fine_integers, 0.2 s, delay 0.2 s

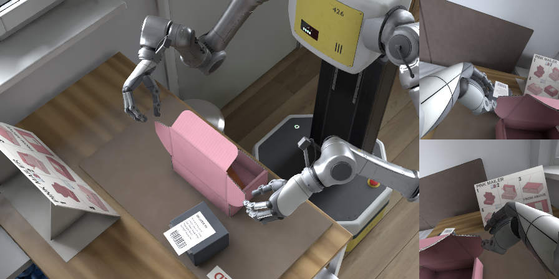R 626 -190 204, 25 72 -64, 95 -31 2, 22, tips 15 32 134, 24 70 135, 6 70 136, -11 70 131. L 627 194 203, 24 -72 -65, -95 -31 -2, 22, tips 15 -31 134, 25 -70 135, 6 -69 136, -11 -71 131. Base. Camera 1228 713 1591, -39 -43 -82, -70 71 -4
62649,-19019,20373,-19997,-14657,-9478,2235,1541,3156,13437,2449,7007,13512,633,7015,13550,-1099,7008,13140,62680,19383,20312,19988,-14678,9413,2182,1539,-3144,13437,2486,-6951,13542,634,-6941,13557,-1117,-7061,13106,0,0,0

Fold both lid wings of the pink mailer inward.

62874,-14780,20466,-20171,-14441,-9429,1258,1641,3656,13437,2449,6607,13512,633,6515,13550,-1099,6508,13140,62905,15215,20225,20173,-14460,9366,1036,1639,-3745,13437,2485,-6451,13542,634,-6341,13557,-1117,-6661,13106,1,7,-3
